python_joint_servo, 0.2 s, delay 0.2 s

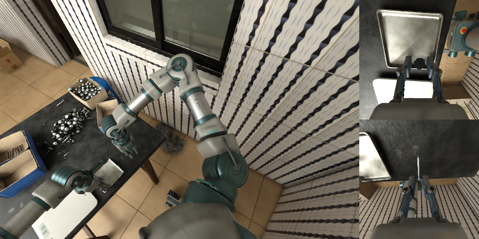R joints 115 41 -123 115 -76 68 -106, 416 -176 58, -14 2 -99, -16 -99 0, 16. L joints 99 20 -109 101 -88 65 -15, 452 -1 23, -2 -14 -99, -100 8 1, 35. Torso joints 280. Base. Camera 86 -59 789, 28 -45 -85, -85 -53 0
right.servo_j([2.005, 0.720, -2.143, 2.002, -1.327, 1.193, -1.853])
right.gripper.move(0.016)
left.servo_j([1.734, 0.348, -1.896, 1.766, -1.528, 1.130, -0.254])
left.gripper.move(0.035)
torso.move(0.280)
base.move(0.000, 0.000, 0.000)

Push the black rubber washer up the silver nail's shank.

right.servo_j([2.005, 0.719, -2.143, 2.002, -1.327, 1.193, -1.852])
right.gripper.move(0.014)
left.servo_j([1.762, 0.254, -1.932, 1.718, -1.530, 1.230, -0.206])
left.gripper.move(0.023)
